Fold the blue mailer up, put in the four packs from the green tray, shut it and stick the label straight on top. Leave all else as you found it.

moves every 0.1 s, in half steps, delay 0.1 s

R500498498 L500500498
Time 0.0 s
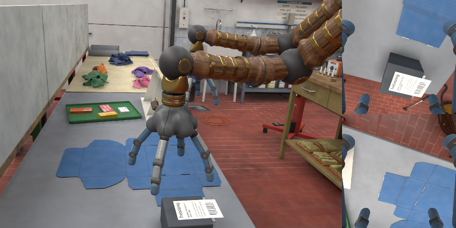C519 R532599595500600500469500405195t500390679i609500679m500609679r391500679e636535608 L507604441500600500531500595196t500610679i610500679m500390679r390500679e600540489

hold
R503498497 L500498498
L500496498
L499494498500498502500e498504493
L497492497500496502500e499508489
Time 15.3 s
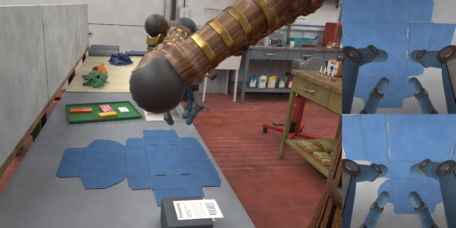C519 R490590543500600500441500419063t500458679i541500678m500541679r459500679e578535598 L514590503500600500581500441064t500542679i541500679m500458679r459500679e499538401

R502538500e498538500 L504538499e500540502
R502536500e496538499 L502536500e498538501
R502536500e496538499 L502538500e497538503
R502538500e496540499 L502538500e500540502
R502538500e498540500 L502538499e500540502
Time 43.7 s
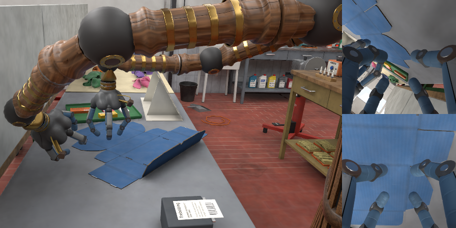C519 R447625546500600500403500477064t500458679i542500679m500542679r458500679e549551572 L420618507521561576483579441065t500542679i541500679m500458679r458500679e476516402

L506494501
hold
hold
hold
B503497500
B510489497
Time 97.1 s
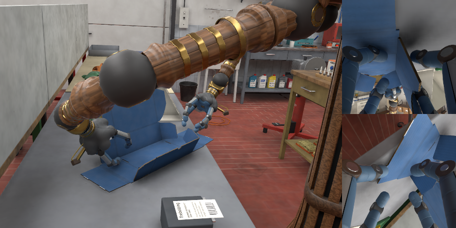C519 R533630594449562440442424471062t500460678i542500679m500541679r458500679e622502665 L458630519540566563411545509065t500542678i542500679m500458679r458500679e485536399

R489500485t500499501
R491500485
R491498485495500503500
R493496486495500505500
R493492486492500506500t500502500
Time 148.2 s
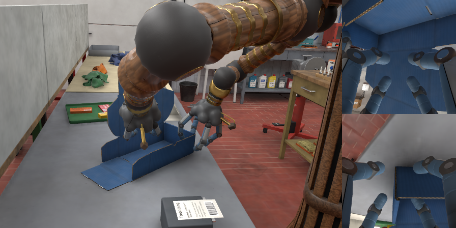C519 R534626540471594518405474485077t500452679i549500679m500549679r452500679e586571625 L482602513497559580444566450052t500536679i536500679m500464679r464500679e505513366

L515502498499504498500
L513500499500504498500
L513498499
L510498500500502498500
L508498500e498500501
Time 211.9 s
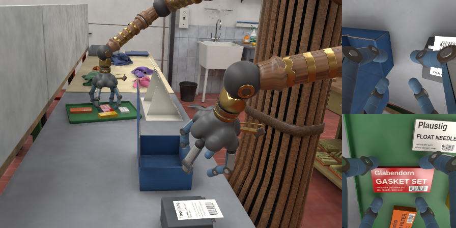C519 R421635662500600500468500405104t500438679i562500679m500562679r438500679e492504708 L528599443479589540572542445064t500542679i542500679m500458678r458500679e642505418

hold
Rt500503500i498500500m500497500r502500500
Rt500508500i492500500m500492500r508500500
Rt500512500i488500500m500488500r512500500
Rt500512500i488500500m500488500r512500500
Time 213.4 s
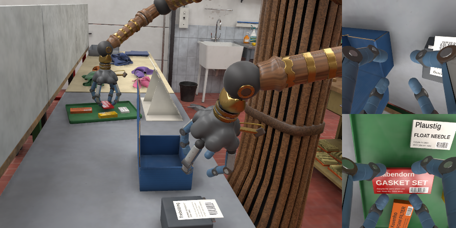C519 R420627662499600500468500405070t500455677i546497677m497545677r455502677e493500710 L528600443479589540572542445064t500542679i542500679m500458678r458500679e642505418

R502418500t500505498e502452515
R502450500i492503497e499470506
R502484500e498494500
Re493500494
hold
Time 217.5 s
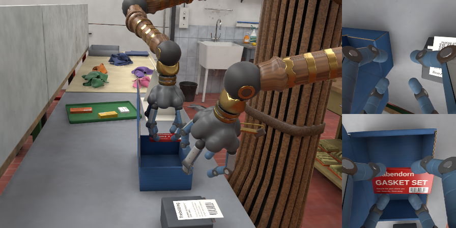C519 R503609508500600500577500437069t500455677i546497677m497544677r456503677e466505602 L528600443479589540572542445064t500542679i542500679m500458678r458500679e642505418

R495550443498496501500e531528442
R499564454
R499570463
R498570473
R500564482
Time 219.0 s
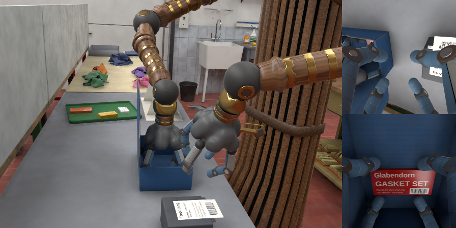C519 R502636490500600500579500439097t500441679i558501679m500558679r442499679e480520582 L528600443479589540572542445064t500542679i542500679m500458678r458500679e642505417

Rm500501500
Ri502500500
Rr501501500
Rr502501500
Rm500500499r503501500
Ri501499501
Rm500499500 L501498504
R501500504500498500500r502500500
Ri501499500r501500500
Ri500499500
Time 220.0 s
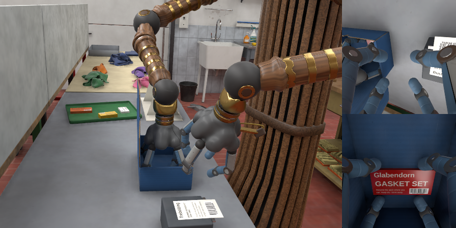C519 R502636490500600500580500440095t500443679i558501679m500558679r443500679e480520582 L528600443479589540572542445064t500542679i542500679m500458678r458500679e642505418

hold
Ri500498500
R501484506
R501456506i499498500
R501428513i499500500r499500500e476462513 L501496504
R504414526i499501500e468452521
R506412541500502500500e465454533
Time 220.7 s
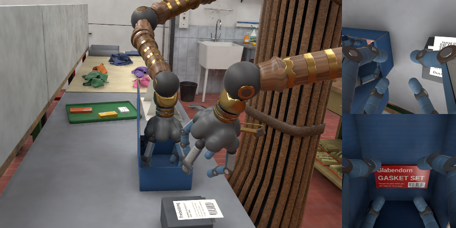C519 R502627491500600499580500440095t500443679i558499679m500558679r443500679e477515585 L528600443479589540572542445064t500542679i542500679m500458678r458500679e642505418

R508420551500504500500e465458541
R508438566502508499500
R511460583502514499500
R511478597502518499500t500499500
R511490606502520499500e478498583
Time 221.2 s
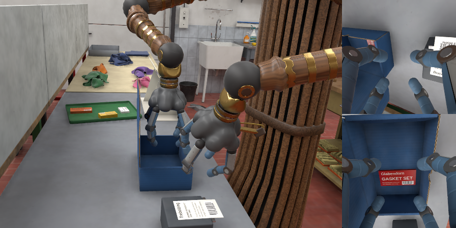C519 R504609504499600499577500436095t500443679i557500679m500558679r443500679e467505599 L528600443479589540572542445064t500542679i542500679m500458678r458500679e643505418

R509494607502522499500e481498586
R505496606502522499500e486502589
R499496605502522499500i501500500m500501500r499500500e490500592
R490496600502520500500e492494593
R478496598502520500500e497494596
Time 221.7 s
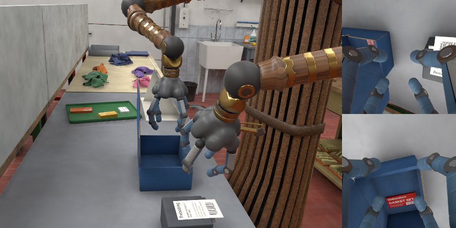C519 R506606535500600499561499421096t500442679i557500679m500558679r443500679e462505625 L528599443479589540572542445064t500542679i542500679m500458678r458500679e643505418

R469496593502522499500e500490599
R459494591500522498500t500499500e506484600
R450494587500522500500e509478597
R440496584502522500500
R435496581502520499500
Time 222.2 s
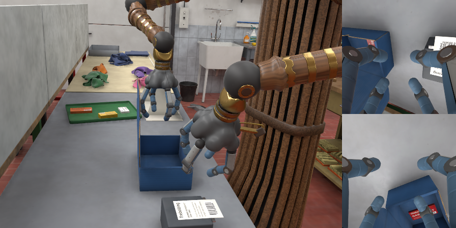C519 R496605560499600499543499410097t500442679i558500679m500558679r442500679e463501654 L528599443479589540572542445064t500542679i542500679m500458678r458500679e643505418

R429494579502520500500t500499500i501500500m500501500r499500500
R429494579500522500500
R429494579500522500500e525472574
R428494577500520500500e525472566
R426494576500520500500i501500500m500501500r499500500e526474560
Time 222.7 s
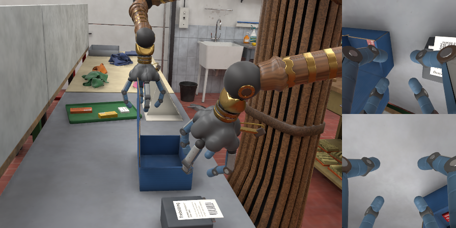C519 R476604582500600499524499403099t500441679i559500679m500559679r441500679e469494678 L528600443479589540572542445064t500542679i542500679m500458678r458500679e643505418

R424494574502522500500e525478556
R425496572502522500500e523480547
R423496572500522502500
R421496571500522502500t500499500i501500500m500501500r499500500
R421496569500520500500
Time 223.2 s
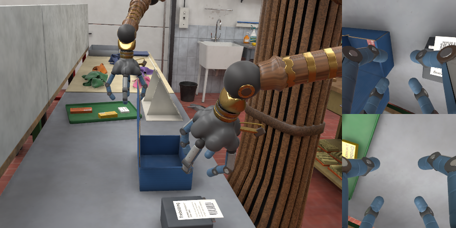C519 R455603601500600500504500400099t500441679i559500679m500560679r441500679e477488694 L528599443479589540572542445064t500542679i542500679m500458678r458500679e643505418

R418496566502520500500e510490517
R416496564501522502500e506492510
R416496564500522502500t500499500i501500500m500501500r499500500e508500510
R418496564500520502500e506502508
R418496564500522500500e499504498
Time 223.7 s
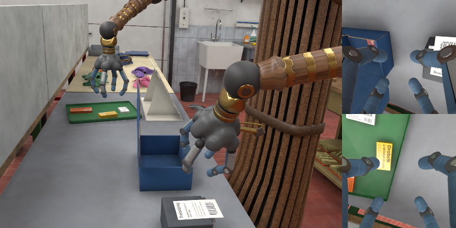C519 R431602620500600500483500401101t500440679i560500679m500560679r440500679e481486700 L528599443479589540572542445064t500542679i542500679m500458678r458500679e642505418

R416496564502522500500e496506493
R417498562501520502500r499500500e493510488
R417498562500520502500e491510485
R417496562500522502500e488514481
R418496564501522502500e485514476
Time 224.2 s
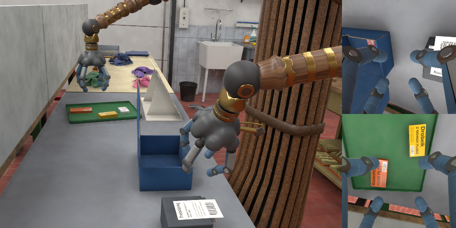C519 R408602637501600499464500407102t500439679i561500679m500561679r439500679e480488699 L528599444479589540572542445064t500542679i542500679m500458678r458500679e642505418

R439496549501516502500e483510475
R472496522501508502500
R497498503
hold
hold
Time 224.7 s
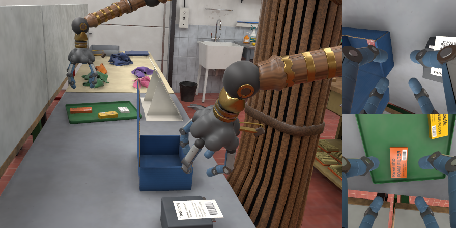C519 R394601647500600499453500412102t500439679i561500679m500561679r439500679e478490696 L527599444479589540572542445064t500542679i542500679m500458678r458500679e643505418

hold
hold
L500500498
hold
hold
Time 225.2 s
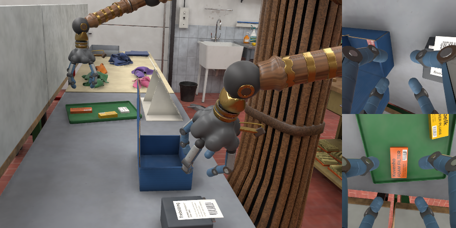C519 R395601647500600500453500412102t500439679i561500679m500561679r439500679e478490696 L528600443479589540572542445064t500542679i542500679m500458678r458500679e642505418

hold
R496540499
R488582497
R487602495e484568447
R489598495e485562445
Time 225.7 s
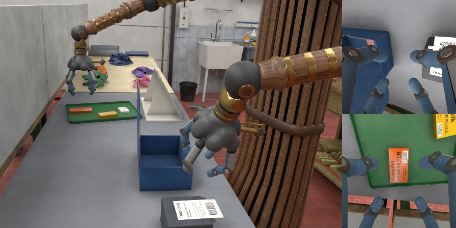C519 R393613646500600500453500412102t500439679i561500679m500561679r439500679e477496692 L528600443479589540572542445064t500542679i542500679m500458678r458500679e643505418

R494588499e493558453
R498576500e494554455
R502558500e496540464 L504498501
R502544500
R501524502
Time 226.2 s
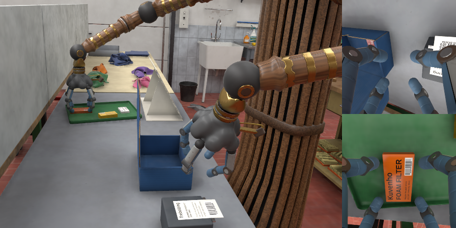C519 R391633646500600500453500412102t500439679i561500679m500561679r439500679e475510681 L527600443479589540572542445064t500542679i542500679m500458678r458500679e643505418

R502506500
hold
Rt500503500i497500500m500497500r503500500
Rt500508500i492500500m500492500r508500500
Rt500512500i488500500m500488500r512500500
Rt500512500i488500500m500488500r512500500
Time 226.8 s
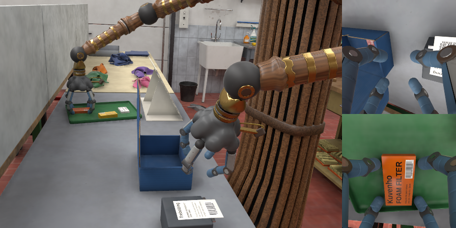C519 R391636646500600500453500412093t500444679i558500679m500556679r443500679e475512679 L528600443479589540572542445064t500542679i542500679m500458678r458500679e642505418

Rt500512500i488500500m500488500r512500500
Rt500501499i498500499m500498499r502500499
Rt500504498i492499498m499493498r506501498
Rt500508496i487499495m499487495r511502496
R502498500t500510497i485498496m499485496r513502496
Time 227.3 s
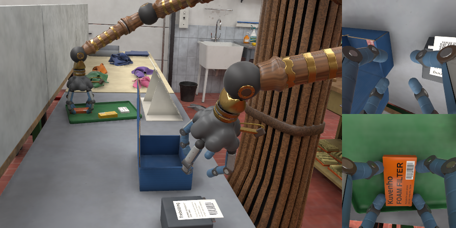C519 R391636646500600500453500412080t500451679i552501679m501550679r450499679e476513679 L528600443479589540572542445064t500542679i542500679m500458678r458500679e642505418

R502484500
R502466500i488495497m496488496r510504497
R501442502t500510497i490493497r509505497
R504426501i490492497m494490497r509506497
R502414500e494448523
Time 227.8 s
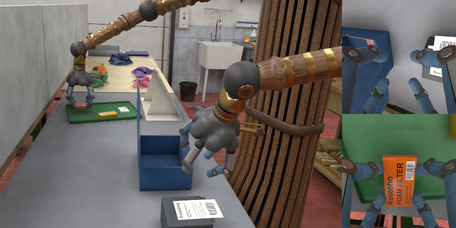C519 R391627646499600500453500412075t500452678i548504678m504546677r453497677e476508683 L527600443479589540572542445064t500542679i542500679m500458678r458500679e643505418

R502418500i490490497m493491497r509507498e495448519
R500448500
R502482500
Rt500509497i490489497m492490497r509508497
hold
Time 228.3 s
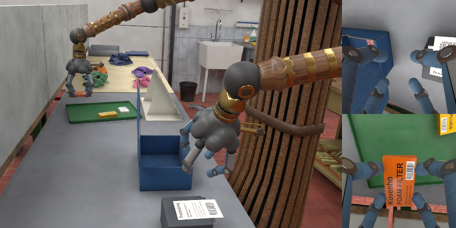C519 R391613646499600500453500412075t500452678i548503678m503547678r453498678e476498689 L528600443479589540572542445064t500542679i542500679m500458678r458500679e642505418

R507498496
R539494475m491490497r509509497
R573490454500502500500e512484526
R590488444e514480528
R592490444500502500500m489490497r509509497e511486521
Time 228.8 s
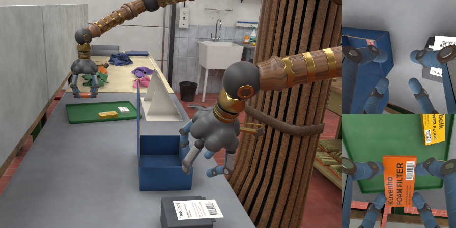C519 R401612639499600500452500412075t500452678i548503678m503547678r453498678e478496693 L527600443479589540572542445064t500542679i542500679m500458678r458500679e643505418

R590490444e510490517
R590492444499502498500e507492512
R590492444499504498500e501492504
R590490444
R590490444499502498500
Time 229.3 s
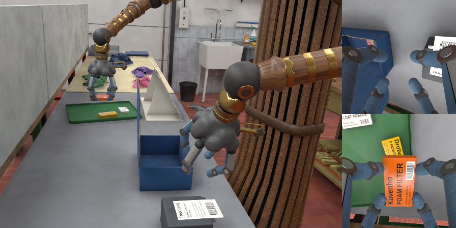C519 R424610625499600500450499413076t500452678i548503678m503547678r453498678e481492699 L528600443479589540572542445064t500542679i542500679m500458678r458500679e642505418

R590490442499502498500
R589490441500502498500e489504485
R585492439500502498500e485508478
R583494438500502498500e484514473
R584494436500504498500e483520469
